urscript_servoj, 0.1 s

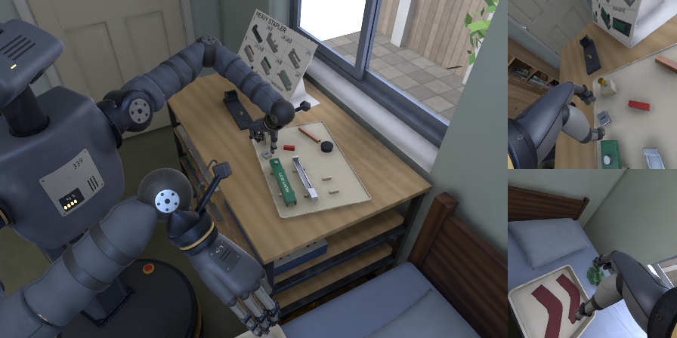R joints 98 18 -68 84 61 -98 59, 610 -37 309, 0 0 -100, 100 0 0, 96, tips 15 -12 123, 21 106 124, 4 106 125, -13 107 122, -28 104 102. L joints 18 95 -35 105 83 -109 168, 282 565 59, -1 0 -100, 91 -42 -1, 57, tips 15 -11 124, 24 -83 125, 6 -83 125, -10 -40 66, -21 -39 60. Torso joints 604. Base. Camera 806 -273 880, -41 60 -69, 84 54 -3
servoj([1.7066, 0.3112, -1.1945, 1.4712, 1.0643, -1.7066, 1.0322]) # right
rq_move(0) # right
set_thumb([0.015, -0.012, 0.123]) # right
set_index([0.021, 0.106, 0.124]) # right
set_middle([0.004, 0.106, 0.125]) # right
set_ring([-0.013, 0.107, 0.122]) # right
set_little([-0.028, 0.104, 0.102]) # right
servoj([0.3085, 1.6656, -0.6067, 1.8403, 1.4558, -1.8999, 2.9360]) # left
rq_move(103) # left
set_thumb([0.015, -0.011, 0.124]) # left
set_index([0.024, -0.083, 0.125]) # left
set_middle([0.006, -0.083, 0.125]) # left
set_ring([-0.010, -0.040, 0.066]) # left
set_little([-0.021, -0.039, 0.060]) # left
set_torso([0.604])
set_base([0.000, 0.000, 0.0000])

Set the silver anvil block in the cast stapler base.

servoj([0.3051, 1.6439, -0.6053, 1.8326, 1.4415, -1.8995, 2.9465]) # left
set_middle([0.006, -0.084, 0.125]) # left
set_little([-0.021, -0.039, 0.059]) # left
set_base([0.000, 0.000, -0.0006])
